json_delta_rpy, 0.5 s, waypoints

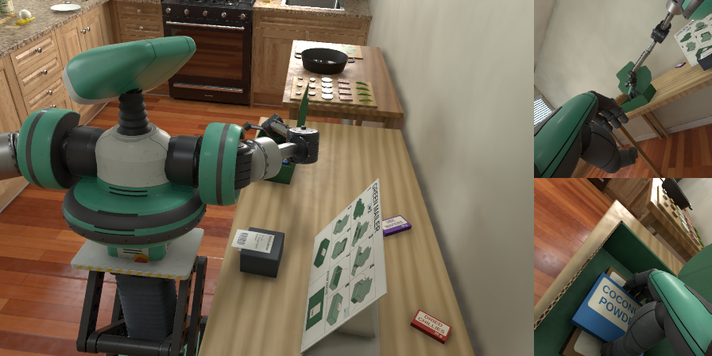R 672 -301 35, 0 -8 -100, 99 -13 1, 80, tips 15 -4 124, 20 92 125, 4 92 126, -13 91 122, -27 89 109. L 287 358 167, 27 -59 -76, -31 69 -65, 39, tips 15 -20 124, 21 -74 125, 4 -74 125, -13 -74 121, -27 -77 110. Base. Camera -782 -350 935, 82 4 -57, 9 -99 5

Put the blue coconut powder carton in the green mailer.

{"right": {"position": {"x": 0.0, "y": 0.1, "z": -0.3}, "rotation": {"roll": 0.0, "pitch": 0.2, "yaw": 0.0}, "grip": 0.96, "thumb": {"thumb_x": -0.5, "thumb_y": -6.2, "thumb_z": -0.3}, "index": {"index_x": 0.0, "index_y": 9.8, "index_z": 0.0}, "middle": {"middle_x": 0.0, "middle_y": 9.5, "middle_z": -0.1}, "ring": {"ring_x": 0.0, "ring_y": 8.8, "ring_z": 0.0}, "little": {"little_x": 0.0, "little_y": 7.3, "little_z": -3.3}}, "left": {"position": {"x": 0.1, "y": -0.1, "z": 0.2}, "thumb": {"thumb_x": 0.1, "thumb_y": -0.4, "thumb_z": 0.0}, "index": {"index_x": 0.0, "index_y": -0.1, "index_z": 0.0}, "middle": {"middle_x": 0.0, "middle_y": 0.3, "middle_z": -0.1}, "ring": {"ring_x": 0.0, "ring_y": 0.2, "ring_z": 0.0}, "little": {"little_x": -0.1, "little_y": 0.4, "little_z": 0.0}}, "base": {"forward": 0.1, "left": 0.1, "turn_left": 0.0}}
